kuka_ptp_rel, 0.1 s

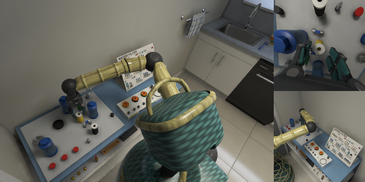R joints 103 10 78 100 102 78 -105, 634 193 131, 0 -1 -100, -21 98 0, 57. Torso joints 552. Camera -1 203 986, 56 -39 -73, -46 -88 11

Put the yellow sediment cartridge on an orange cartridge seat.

PTP_REL {A1 -0.46, A2 -0.13, A3 -0.43, A4 -0.04, A5 -0.50, A6 -0.45, A7 0.10}
